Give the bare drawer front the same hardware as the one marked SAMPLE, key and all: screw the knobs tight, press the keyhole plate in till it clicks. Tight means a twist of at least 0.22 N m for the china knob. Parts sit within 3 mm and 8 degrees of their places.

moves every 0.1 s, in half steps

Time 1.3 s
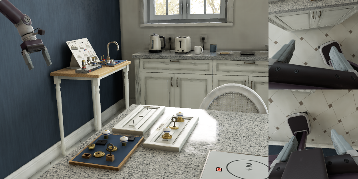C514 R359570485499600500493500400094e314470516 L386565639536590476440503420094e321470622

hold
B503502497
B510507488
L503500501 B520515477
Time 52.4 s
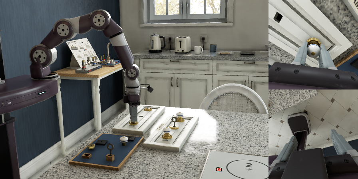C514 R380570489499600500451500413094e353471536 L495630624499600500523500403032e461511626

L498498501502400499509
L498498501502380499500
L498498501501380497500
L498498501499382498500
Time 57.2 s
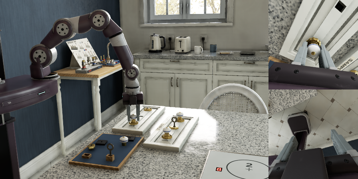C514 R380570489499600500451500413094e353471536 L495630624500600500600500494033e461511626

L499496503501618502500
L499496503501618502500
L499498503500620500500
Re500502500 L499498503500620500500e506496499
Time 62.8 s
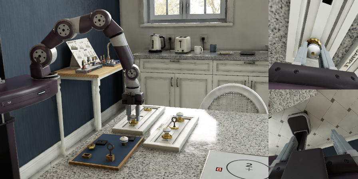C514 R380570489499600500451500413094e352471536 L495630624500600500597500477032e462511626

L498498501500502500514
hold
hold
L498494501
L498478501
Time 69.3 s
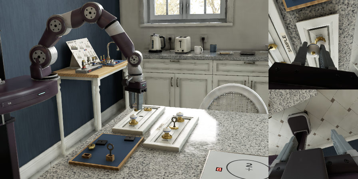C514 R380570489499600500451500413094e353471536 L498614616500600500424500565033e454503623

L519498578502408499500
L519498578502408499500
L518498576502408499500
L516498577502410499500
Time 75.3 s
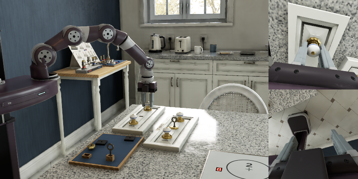C514 R380570489499600500451500413094e353471536 L514629675500600500591500458033e463528656

L497500499498610501500
L497500499500570500500
L497500499500526500500
hold
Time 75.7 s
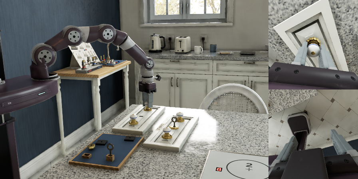C514 R380570489499600500451500413094e353471536 L514629675500600500556500417033e463528656

hold
L497500499500450500514
L497500499502400499509
L497500499502380499500
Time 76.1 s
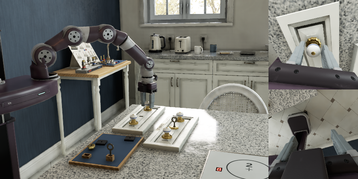C514 R380570489499600500451500413094e353471536 L513629675500600500582500442047e463529656

L499496498502380499500
L497496499500380500500
L497496499500380500500
L498498501502380499500
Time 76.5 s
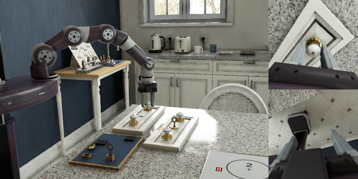C514 R380570489499600500451500413094e353471536 L513629675500600500596501528042e463529656

L498498501502380499500
L497496499502382499500
L497496499502382499500
L497498499502380499500
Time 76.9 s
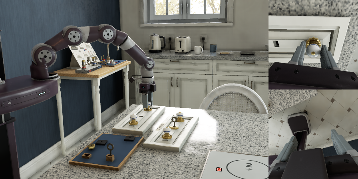C514 R380570489499600500451500413094e353471536 L513629675500600500538500593042e463529656

L497498499499380498500
L499498498499382498500
L497496499502382499500
L497496499502382499500
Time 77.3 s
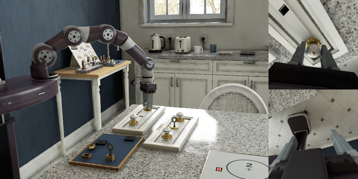C514 R380570489499600500451500413094e353471536 L514629675500600500461500592042e463529656

L497498499502380499500
L497498499500380500500
L497498499499380498500
L498496501501380497500
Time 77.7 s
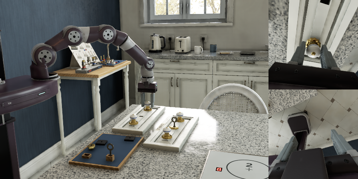C514 R380570489499600500451500413094e353471536 L514629675499600500401500516042e463529656

L497496499502382499500
L497498499502382499500
L497498499502380499500
L497498499502380499500
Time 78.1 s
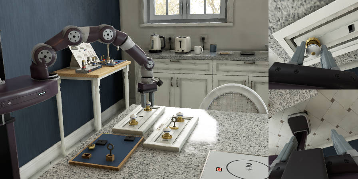C514 R380570489499600500451500413094e353471536 L513629675499600500426500433042e463529656

L497496499502380499500
L497498499501382497500
L497498499501390497486
L497498499500430500500
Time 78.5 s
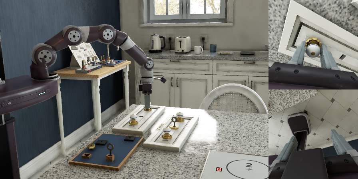C514 R380570489499600500451500413094e353471536 L513629675500600500504500400034e462529656

L497496499500484500500
L497496499500548500500
L497496499500596500500
L497496499500616500494
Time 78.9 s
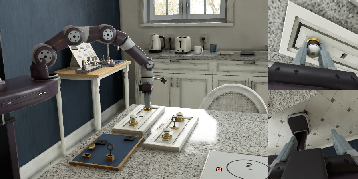C514 R380570489499600500451500413094e353471536 L513629675500600500478500402033e463529656

L499496498498620501500
L497496499498620501500
L497496499498618501500
L497496499498618501500
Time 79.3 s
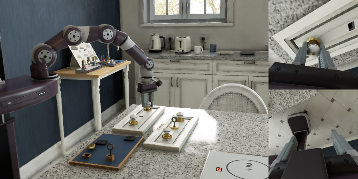C514 R380570489499600500451500413094e353471536 L513629675500600500416500446033e462529656

L497496499498620501500
L497496499499620503500
L497496499499620503500
L497496499499618503500
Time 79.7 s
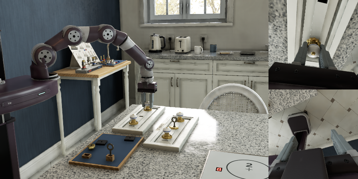C514 R380570489499600500451500413094e353471536 L514629675500600500410500543033e462529656

L497496499501620502500
L497496499501620502500
L497496499501620502500
L497496499500620500500
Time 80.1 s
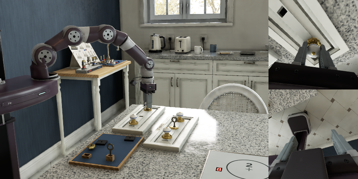C514 R380570489499600500451500413094e353471536 L514630675500600500477500597033e463529656

L497496499500618500500
L497496499500618500500
L497496499498620501500
L497496499498620501500
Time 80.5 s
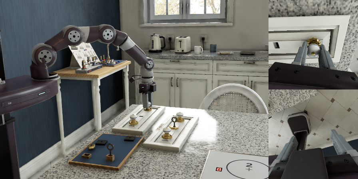C514 R380570489499600500451500413094e353471536 L514630675500600500561500579033e463529656

L497496499498620501500
L497496499498618501500
L497496499501618502500
L497496499501620502500
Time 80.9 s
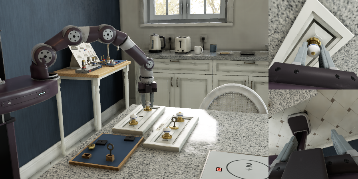C514 R380570489499600500451500413094e353471536 L514630675500600500600500502033e463529656

L497496499499620503500
L497496499499618503500
L497496499500610500500
L497496499500570500500
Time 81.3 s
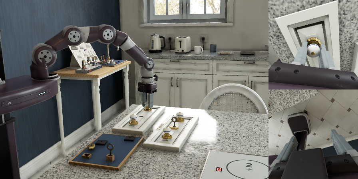C514 R380570489499600500451500413094e353471536 L513630675500600500566500425033e463529656

L497496499500526500500
hold
hold
L497496499500450500514
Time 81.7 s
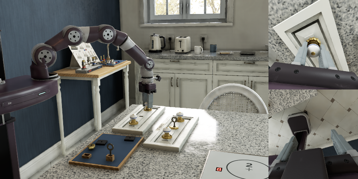C514 R380570489499600500451500413094e353471536 L513630675500600500556500417033e463529656

L497496499502400499509
L497498499502382499500
L497498499502380499500
L497498499500380500500
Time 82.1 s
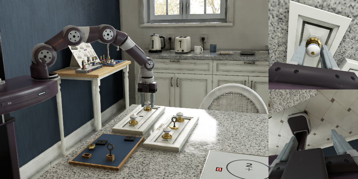C514 R380570489499600500451500413094e353471536 L513629675500600500599500484042e463529656

L497498499500380500500
L497498499502380499500
L497498499502382499500
L497496499502382499500
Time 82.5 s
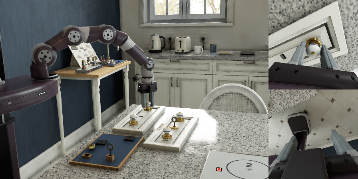C514 R380570489499600500451500413094e353471536 L514630675500600500574500567042e463529656

L497496499502380499500
L497498499500380500500
L497498499499382498500
L498498501501382497500
